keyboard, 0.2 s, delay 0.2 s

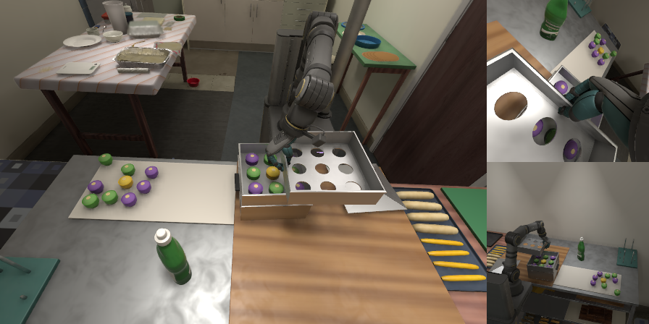R 130 450 414, 37 93 -2, -93 37 4, 0, tips 13 34 104, 20 44 106, 5 45 105. Base. Camera 1554, 3 73 68, 100 -4 0

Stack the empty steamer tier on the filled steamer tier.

> a33 w16 q2
